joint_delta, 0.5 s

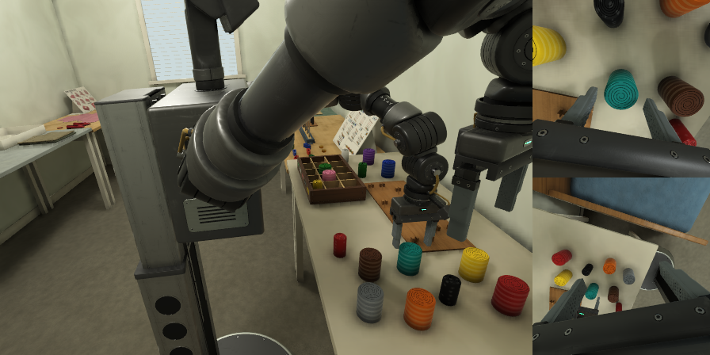R joints 149 46 -130 120 -79 36 -142, 419 -360 342, 0 0 -100, -90 -43 0, 110. L joints 100 -17 -115 71 -66 18 86, 507 -87 90, 0 0 -100, -100 6 0, 70. Torso joints 719. Base. Camera 110 -680 571, 6 91 -41, 99 -10 -7

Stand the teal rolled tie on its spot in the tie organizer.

R506497500494495508494500 L485494477493522494503500 T494 B500500500
